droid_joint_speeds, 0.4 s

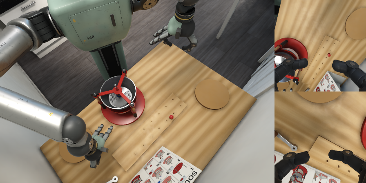R joints 115 28 -126 95 -65 20 6, 568 -191 145, 0 0 -100, -85 53 0, 31, tips 0 -27 129, 23 103 129, 0 22 131, -23 102 129. L joints 159 54 -121 136 -84 46 29, 344 260 354, 0 0 -100, 71 70 0, 40, tips 0 29 129, 23 -102 129, 0 -28 130, -23 -102 129. Torso joints 778. Base. Camera 708 -19 873, -42 10 -90, 37 93 -7

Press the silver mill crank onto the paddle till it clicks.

[-0.22, -0.10, 0.00, -0.40, 0.02, 0.00, -0.62, 0.80, 0.000, 0.004, -0.002, 0.000, -0.002, 0.000, 0.000, -0.007, -0.004, 0.000, -0.002, 0.000, 0.00, 0.00, 0.00, 0.00, 0.00, 0.00, 0.00, 0.68, 0.000, 0.000, 0.000, 0.000, 0.000, 0.000, 0.000, 0.000, 0.000, 0.000, 0.000, 0.000, 0.001, 0.000, 0.000, 0.000]
